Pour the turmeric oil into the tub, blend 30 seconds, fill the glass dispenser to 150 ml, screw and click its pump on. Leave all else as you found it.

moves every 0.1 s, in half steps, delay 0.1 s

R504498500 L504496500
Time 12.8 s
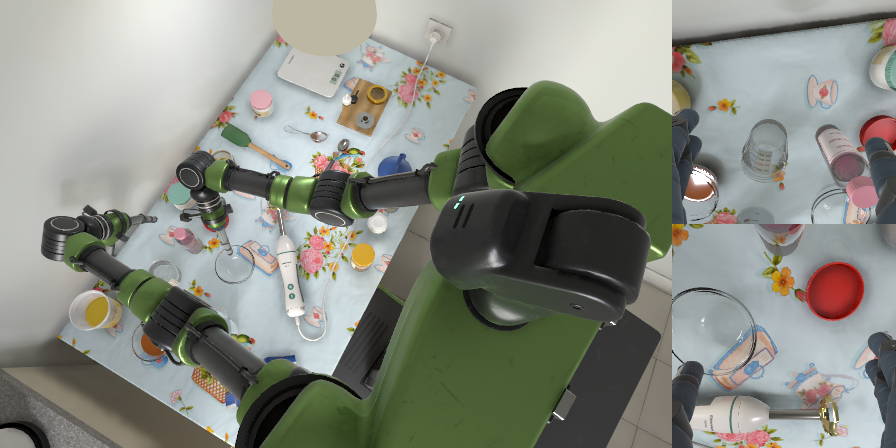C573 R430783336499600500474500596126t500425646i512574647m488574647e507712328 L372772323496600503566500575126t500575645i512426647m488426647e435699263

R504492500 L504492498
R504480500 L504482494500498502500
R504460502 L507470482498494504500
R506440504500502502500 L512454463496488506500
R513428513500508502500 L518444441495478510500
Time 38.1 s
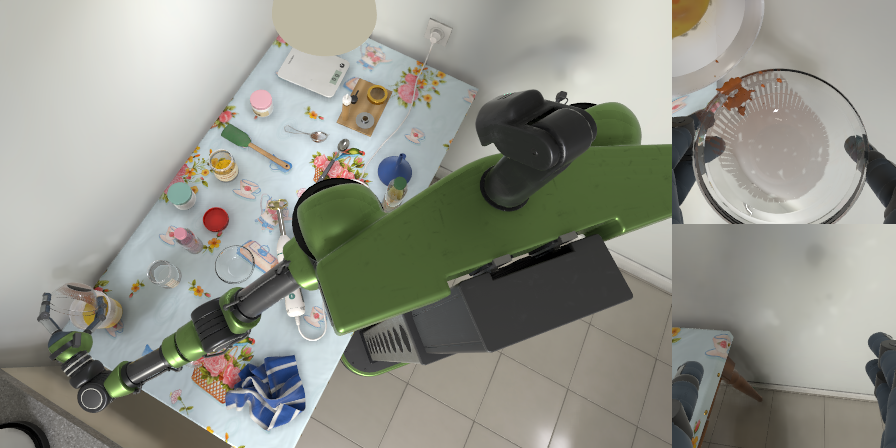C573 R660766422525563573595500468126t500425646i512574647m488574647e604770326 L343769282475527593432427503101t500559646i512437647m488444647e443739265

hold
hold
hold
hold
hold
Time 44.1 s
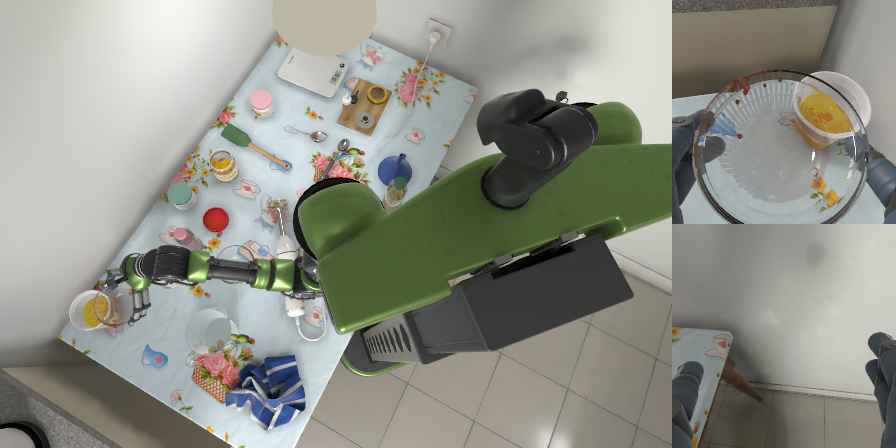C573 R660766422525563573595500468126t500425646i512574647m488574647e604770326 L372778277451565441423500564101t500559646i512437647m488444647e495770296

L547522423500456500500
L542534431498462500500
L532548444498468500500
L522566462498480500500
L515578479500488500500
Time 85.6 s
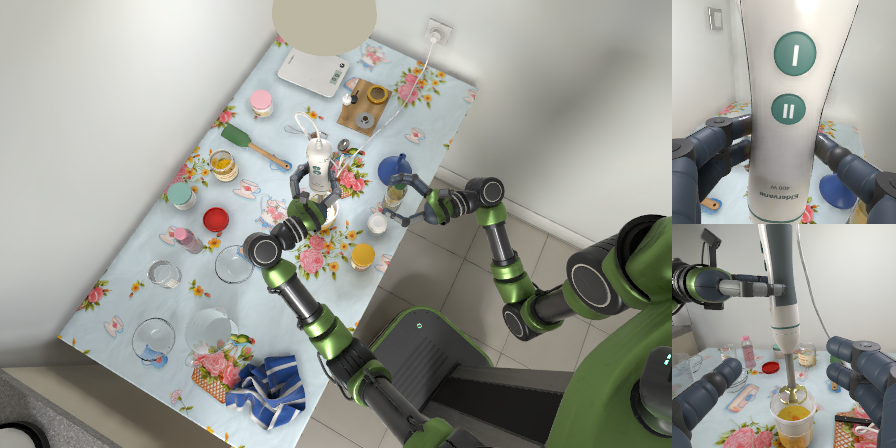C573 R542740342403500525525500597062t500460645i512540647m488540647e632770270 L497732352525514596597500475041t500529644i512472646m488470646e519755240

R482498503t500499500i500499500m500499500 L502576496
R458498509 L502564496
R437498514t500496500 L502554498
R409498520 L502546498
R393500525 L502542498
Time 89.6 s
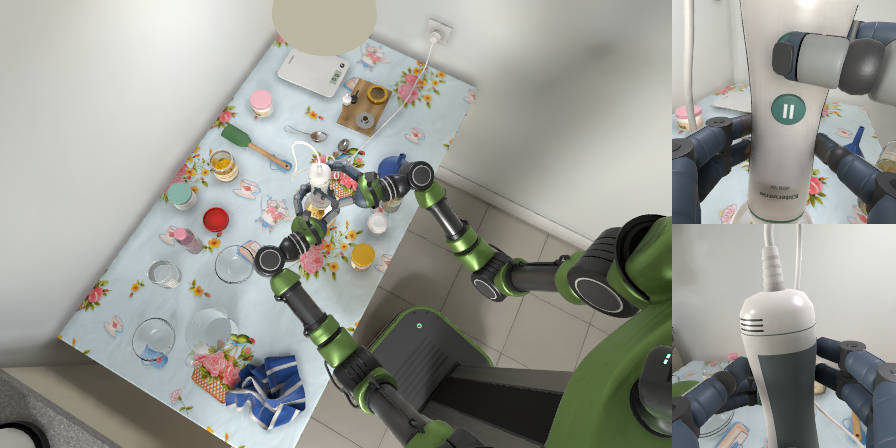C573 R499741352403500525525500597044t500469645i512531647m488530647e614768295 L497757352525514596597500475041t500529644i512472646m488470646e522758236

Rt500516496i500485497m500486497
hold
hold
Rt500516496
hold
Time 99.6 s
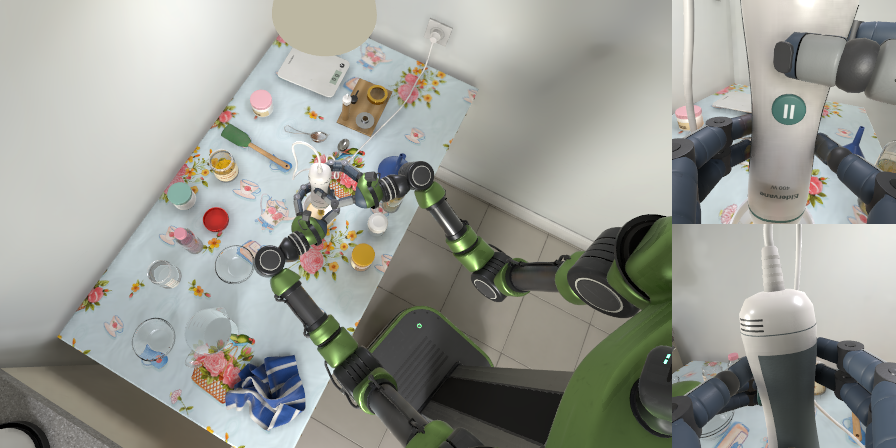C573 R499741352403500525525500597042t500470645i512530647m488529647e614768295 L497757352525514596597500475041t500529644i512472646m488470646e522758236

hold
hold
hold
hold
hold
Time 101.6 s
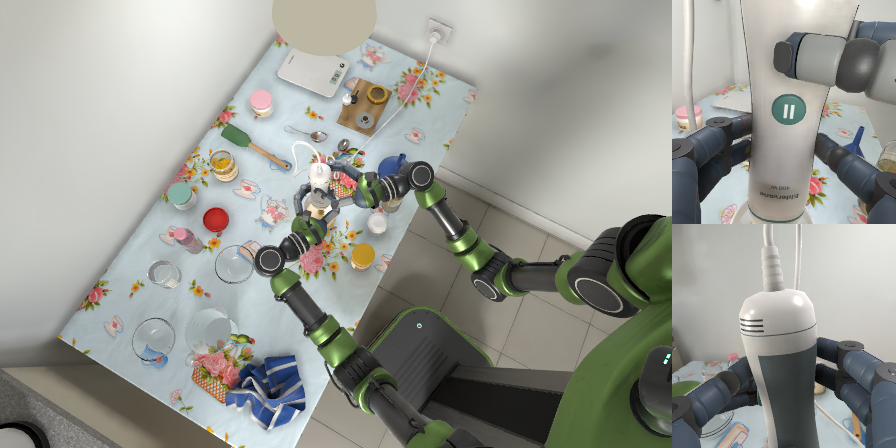C573 R499741352403500525525500597042t500470645i512530647m488529647e614768295 L497757352525514596597500475041t500529644i512472646m488470646e522758236

hold
hold
hold
hold
hold
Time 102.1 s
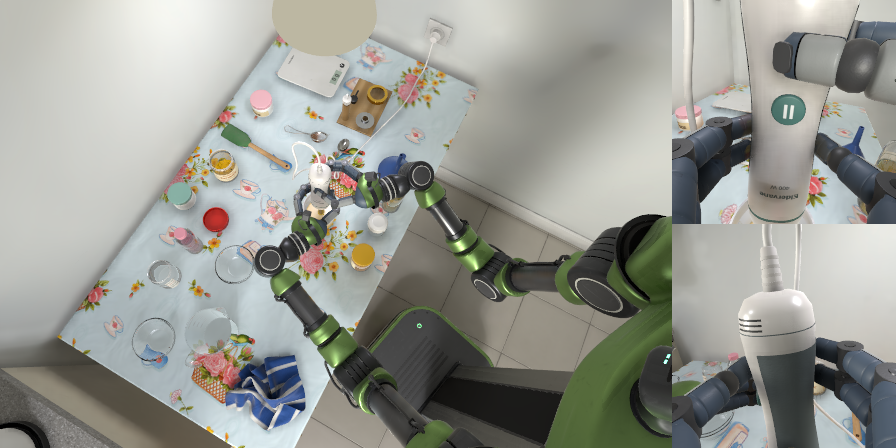C573 R499741352403500524524500597043t500469645i512530646m488528646e614768295 L497757351525514596597500475041t500529644i512472646m488470646e522758236

hold
hold
hold
hold
hold
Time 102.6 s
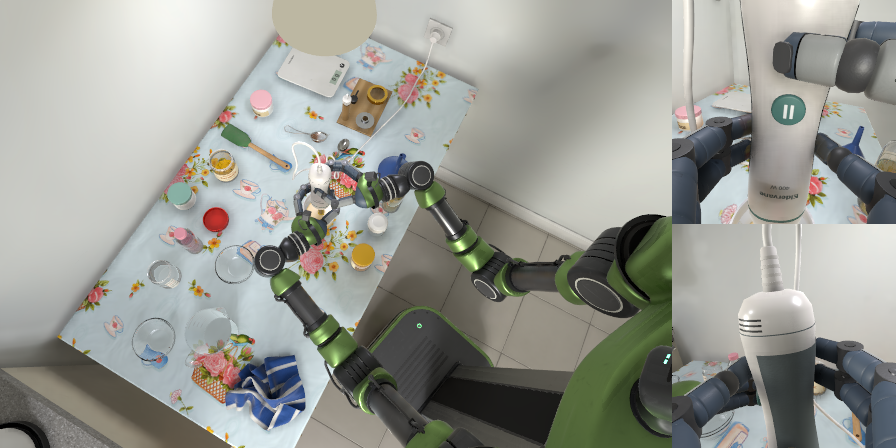C573 R499741352403500524524500597043t500469645i512530646m488528646e614768295 L497757351525514596597500475041t500529644i512472646m488470646e522758236

hold
hold
hold
hold
hold
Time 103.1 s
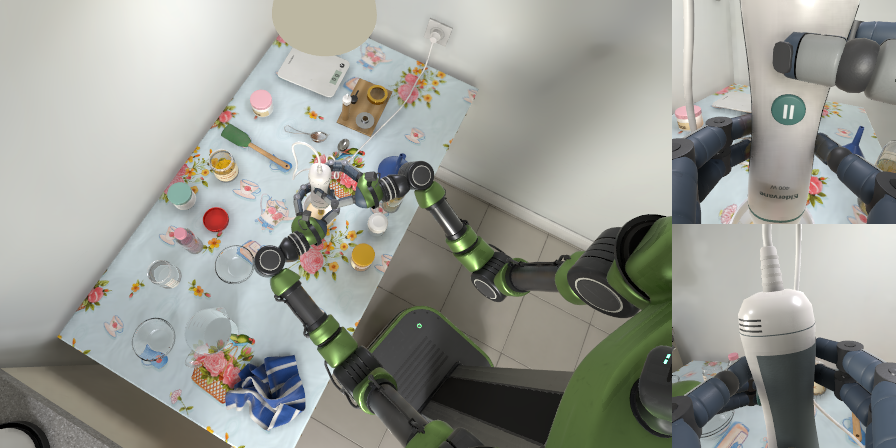C573 R499741352403500524524500597043t500469645i512530646m488528646e614768295 L497757351525514596597500475041t500529644i512472646m488470646e522758236

hold
hold
hold
hold
hold
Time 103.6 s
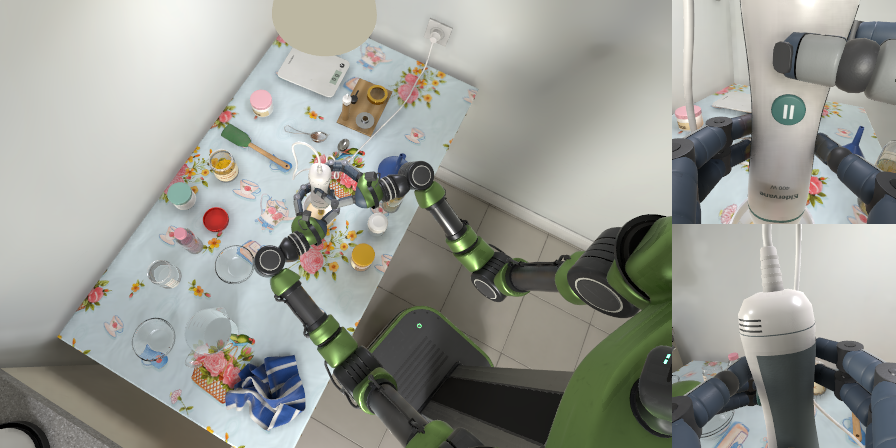C573 R499741352403500524524500597043t500469645i512530646m488528646e614768295 L497757351525514596597500475041t500529644i512472646m488470646e522758236

hold
hold
hold
hold
hold
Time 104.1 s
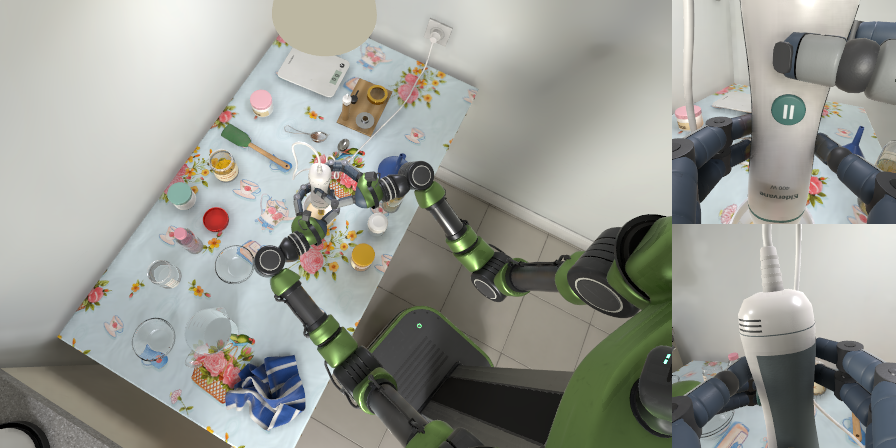C573 R499741352403500524524500597043t500469645i512530646m488528646e614768295 L497757351525514596597500475041t500529644i512472646m488470646e522758236

hold
hold
hold
hold
hold
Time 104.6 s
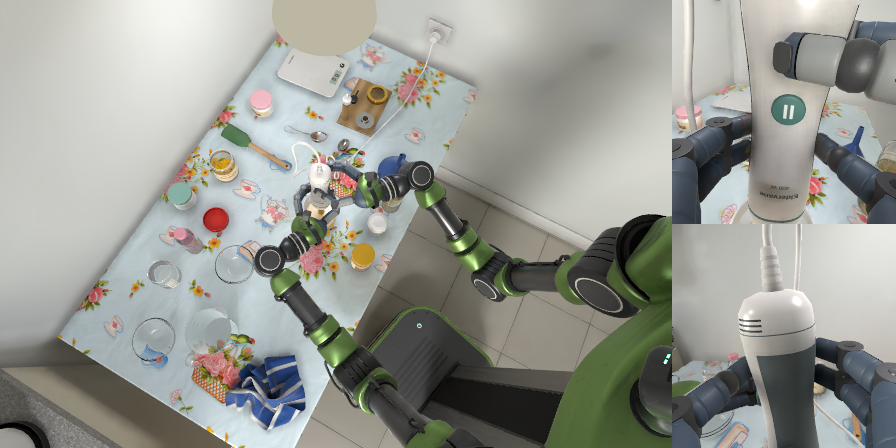C573 R499741352403500524524500597043t500469645i512530646m488528646e614768295 L497757351525514596597500475041t500529644i512472646m488470646e522758236

hold
hold
hold
hold
hold
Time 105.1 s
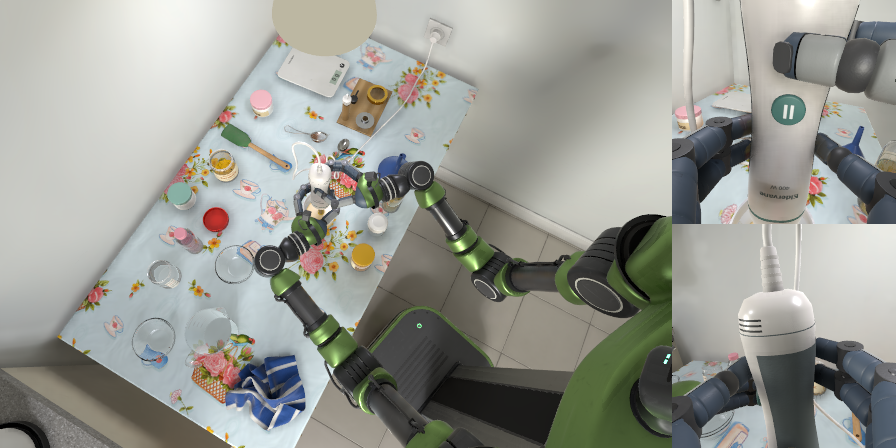C573 R499741352403500524524500597043t500469645i512530646m488528646e614768295 L497757351525514596597500475041t500529644i512472646m488470646e522758236

hold
hold
hold
hold
hold
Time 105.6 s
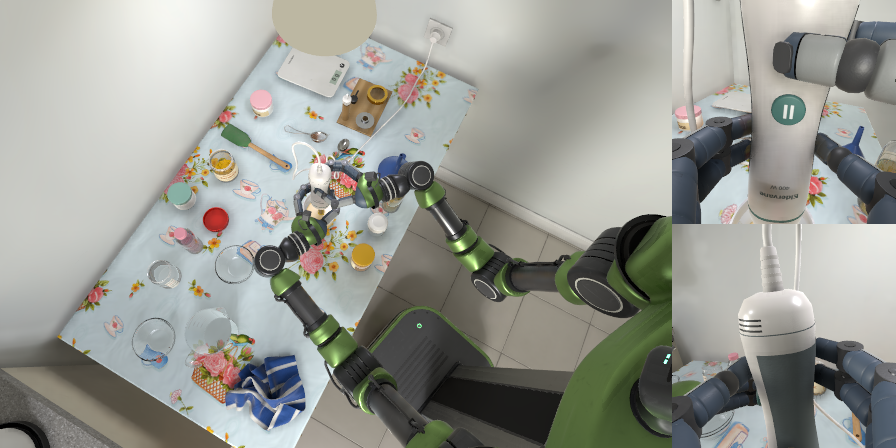C573 R499741352403500524524500597043t500469645i512530646m488528646e614768295 L497757351525514596597500475041t500529644i512472646m488470646e522758236

hold
hold
Lt500465486m500531488
hold
hold
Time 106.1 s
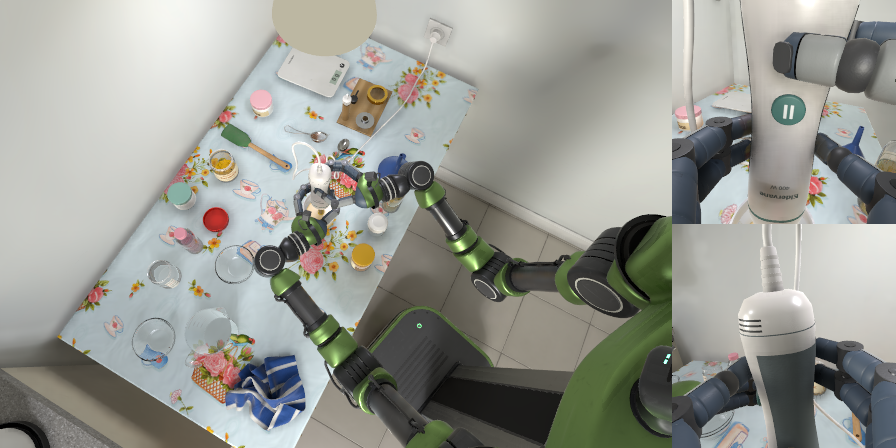C573 R499741352403500524524500597043t500469645i512530646m488528646e614768295 L497757351525514596597500475041t500529644i512472646m488470646e522758236

hold
hold
hold
hold
hold
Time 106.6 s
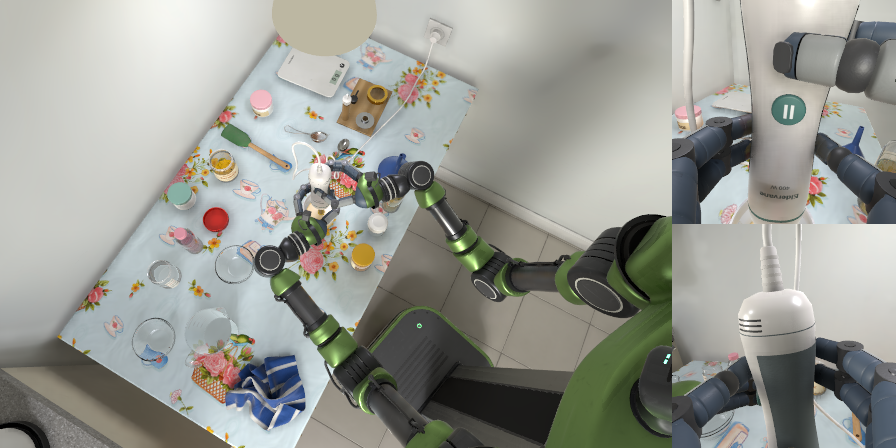C573 R499741352403500524524500597043t500469645i512530646m488528646e614768295 L497757351525514596597500475041t500529644i512472646m488470646e522758236

hold
hold
hold
hold
hold
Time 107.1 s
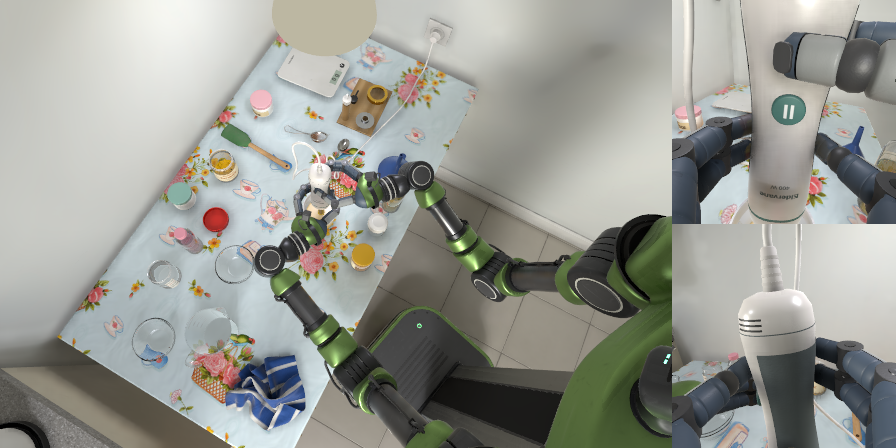C573 R499741352403500524524500597043t500469645i512530646m488528646e614768295 L497757351525514596597500475041t500529644i512472646m488470646e522758236

hold
hold
hold
hold
hold
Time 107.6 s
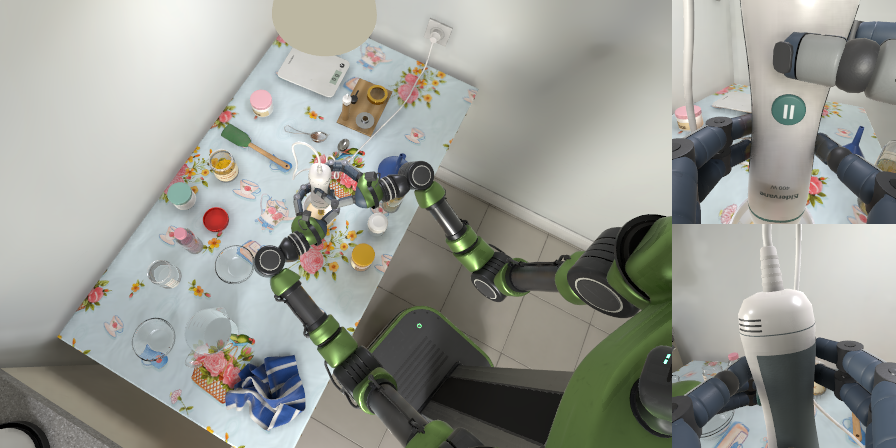C573 R499741352403500524524500597043t500469645i512530646m488528646e614768295 L497757351525514596597500475041t500529644i512472646m488470646e522758236

hold
hold
hold
hold
hold
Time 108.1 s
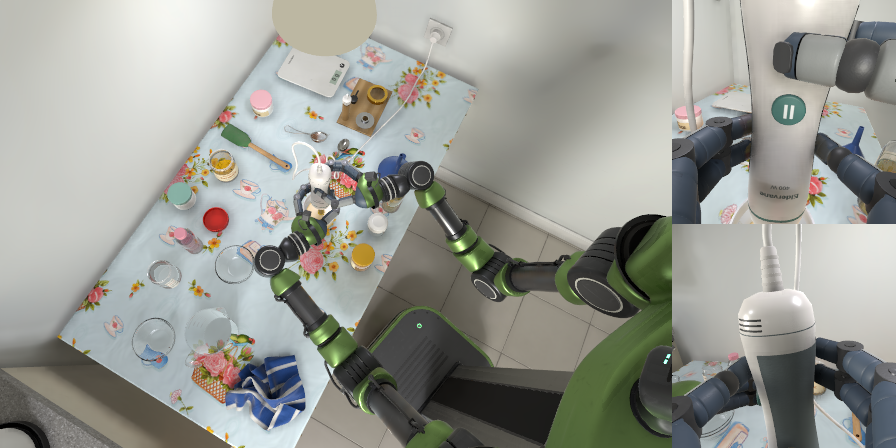C573 R499741352403500524524500597043t500469645i512530646m488528646e614768295 L497757351525514596597500475041t500529644i512472646m488470646e522758236

hold
hold
hold
hold
hold
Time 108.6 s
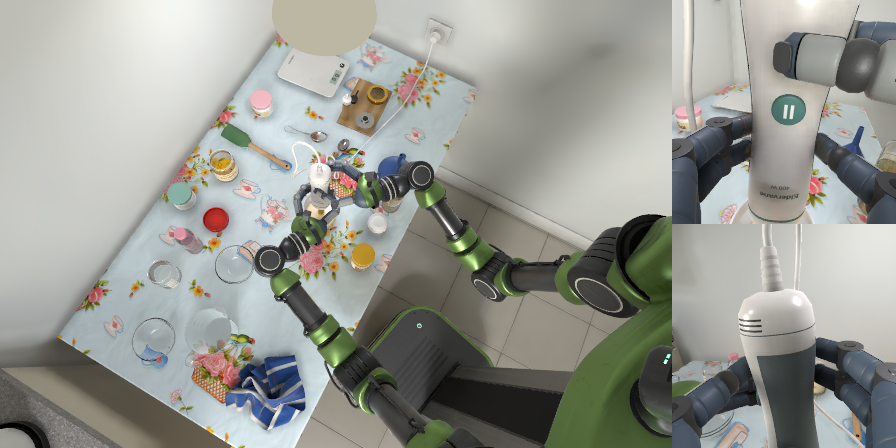C573 R499741352403500524524500597043t500469645i512530646m488528646e614768295 L497757351525514596597500475041t500529644i512472646m488470646e522758236

hold
hold
hold
hold
hold
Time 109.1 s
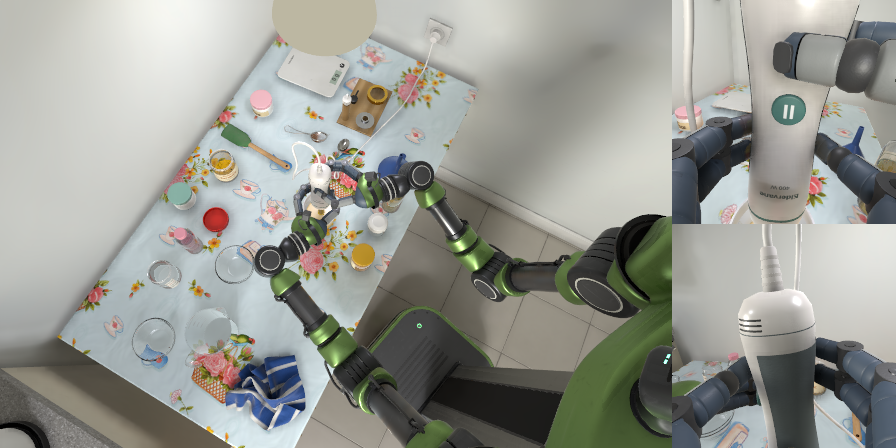C573 R499741352403500524524500597043t500469645i512530646m488528646e614768295 L497757351525514596597500475041t500529644i512472646m488470646e522758236

hold
hold
hold
hold
hold
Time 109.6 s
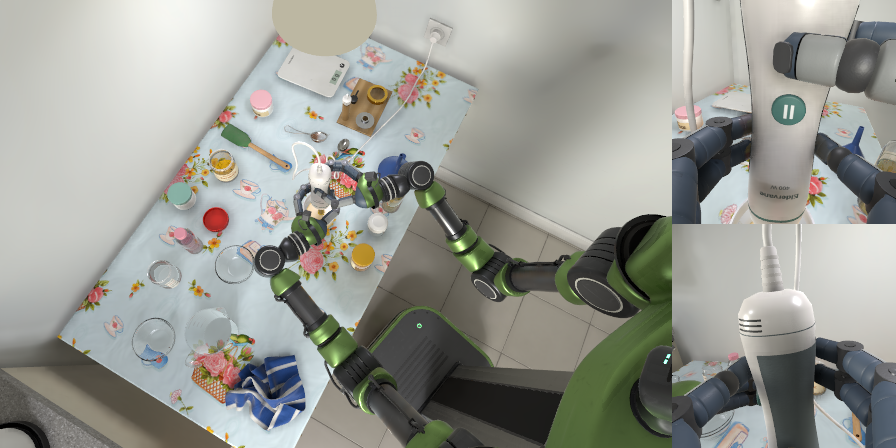C573 R499741352403500524524500597043t500469645i512530646m488528646e614768295 L497757351525514596597500475041t500529644i512472646m488470646e522758236

Rt500516496i500486497m500487497
hold
hold
hold
hold
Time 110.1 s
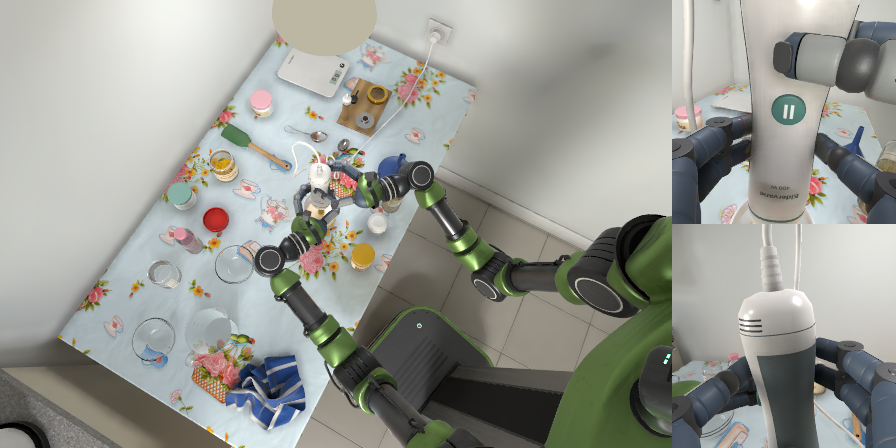C573 R499741352403500524524500597043t500469645i512530646m488528646e614768295 L497757351525514596597500475041t500529644i512472646m488470646e522758236

hold
hold
hold
hold
hold
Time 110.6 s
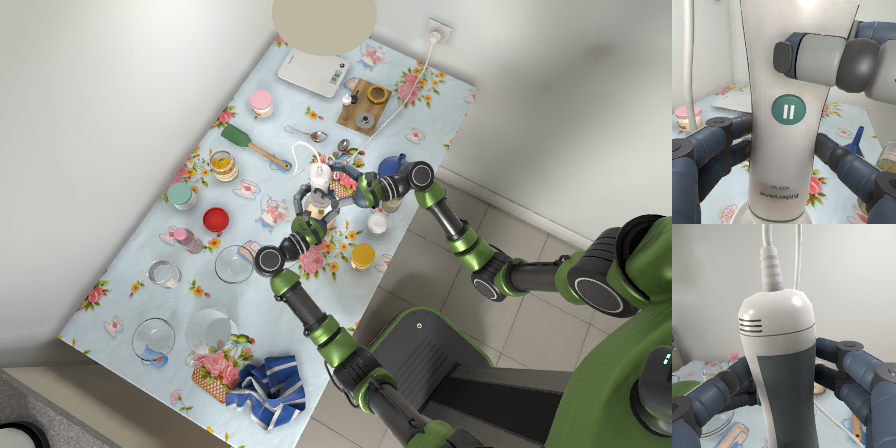C573 R499741352403500524524500597043t500469645i512530646m488528646e614768295 L497757351525514596597500475041t500529644i512472646m488470646e522758236

hold
hold
hold
hold
hold
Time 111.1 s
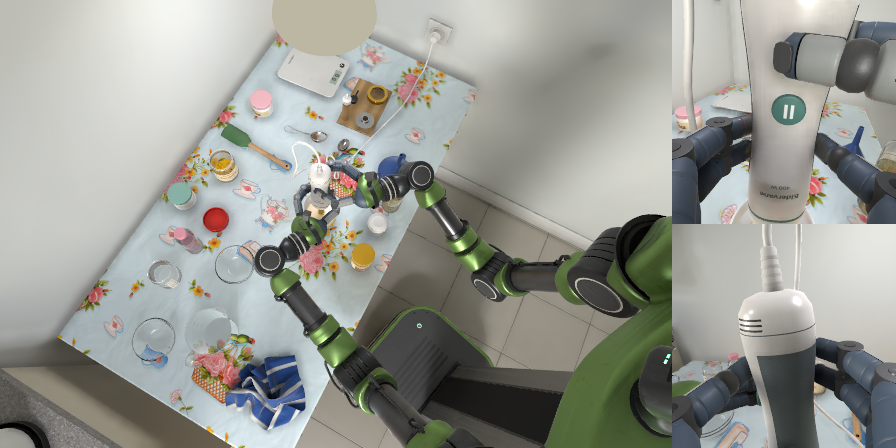C573 R499741352403500524524500597043t500469645i512530646m488528646e614768295 L497757351525514596597500475041t500529644i512472646m488470646e522758236

hold
hold
hold
hold
hold
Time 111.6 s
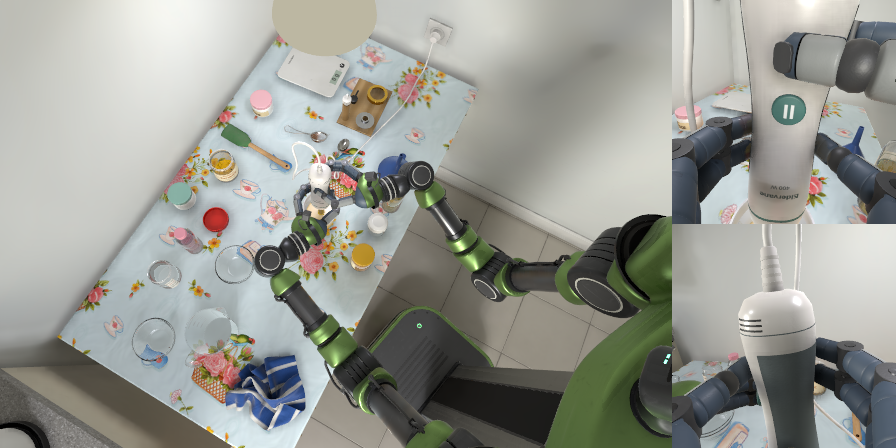C573 R499741352403500524524500597043t500469645i512530646m488528646e614768295 L497757351525514596597500475041t500529644i512472646m488470646e522758236

hold
hold
hold
hold
hold
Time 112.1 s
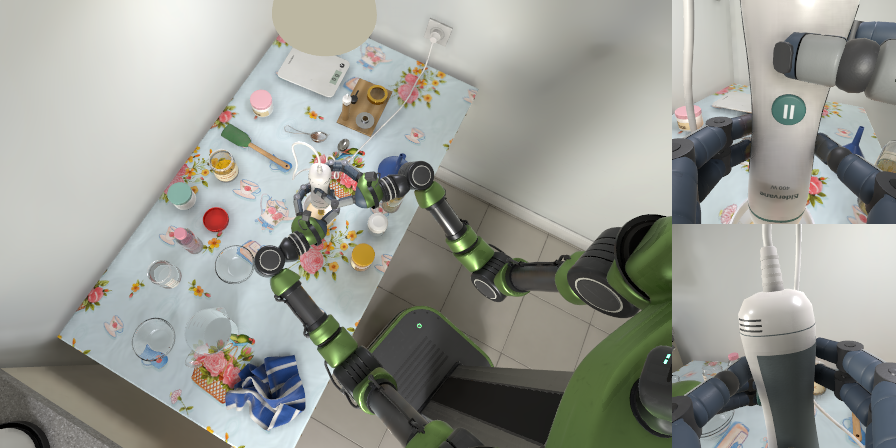C573 R499741352403500524524500597043t500469645i512530646m488528646e614768295 L497757351525514596597500475041t500529644i512472646m488470646e522758236

hold
hold
hold
hold
hold
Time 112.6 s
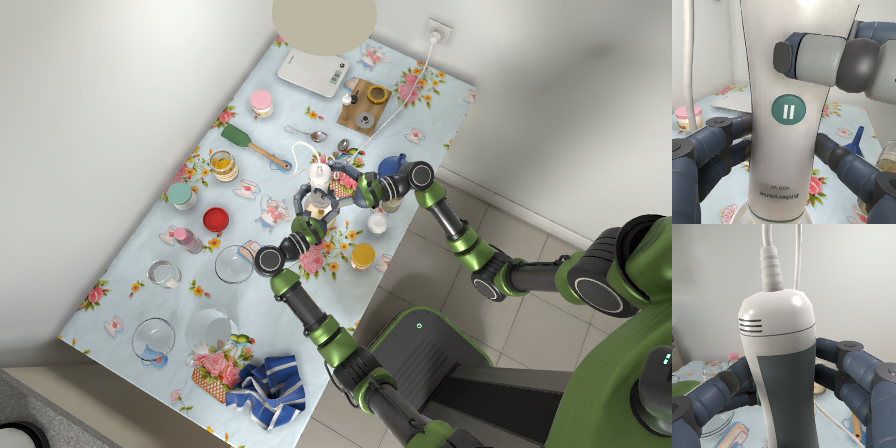C573 R499741352403500524524500597043t500469645i512530646m488528646e614768295 L497757351525514596597500475041t500529644i512472646m488470646e522758236

hold
hold
hold
hold
hold
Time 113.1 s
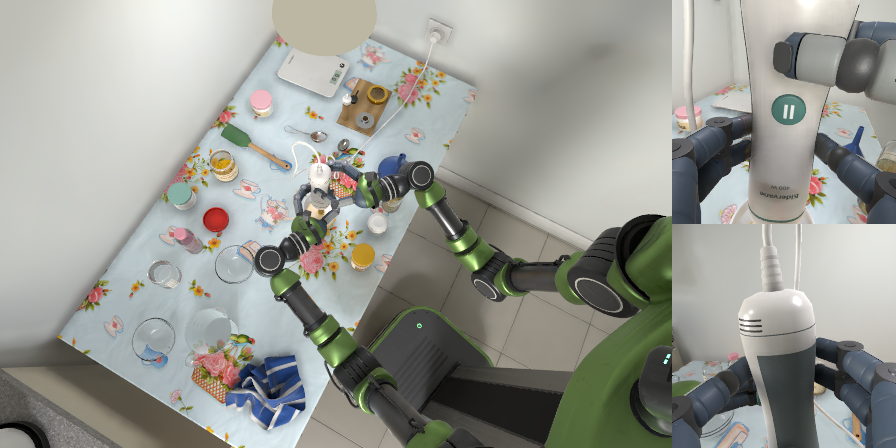C573 R499741352403500524524500597043t500469645i512530646m488528646e614768295 L497757351525514596597500475041t500529644i512472646m488470646e522758236

hold
hold
hold
hold
hold
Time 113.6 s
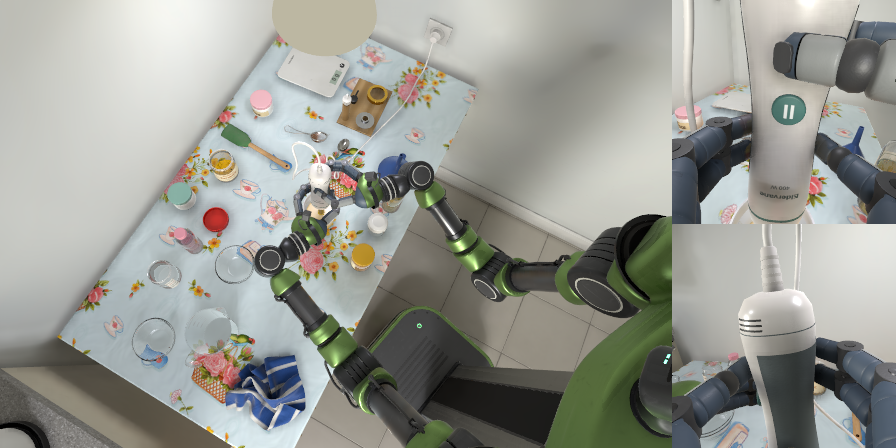C573 R499741352403500524524500597043t500469645i512530646m488528646e614768295 L497757351525514596597500475041t500529644i512472646m488470646e522758236

hold
hold
hold
hold
hold
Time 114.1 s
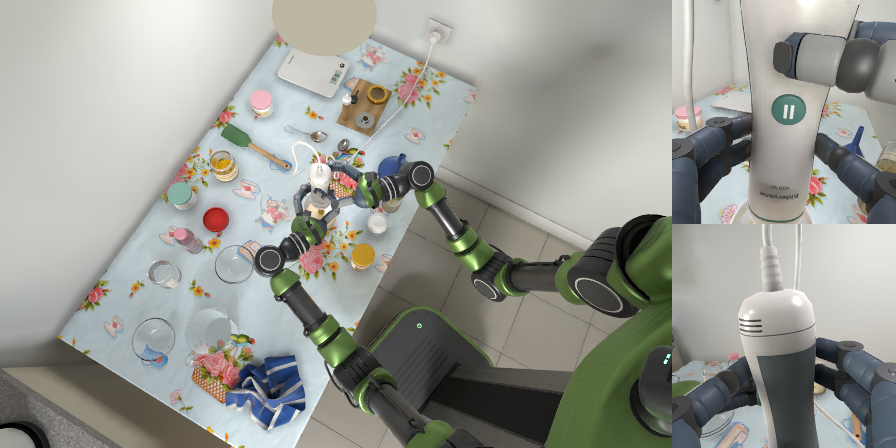C573 R499741352403500524524500597043t500469645i512530646m488528646e614768295 L497757351525514596597500475041t500529644i512472646m488470646e522758236

hold
hold
hold
hold
hold
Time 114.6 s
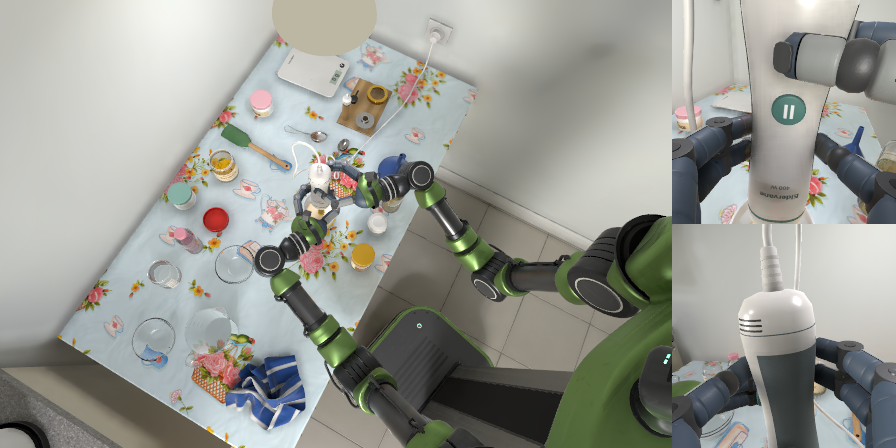C573 R499741352403500524524500597043t500469645i512530646m488528646e614768295 L497757351525514596597500475041t500529644i512472646m488470646e522758236

hold
hold
hold
hold
hold
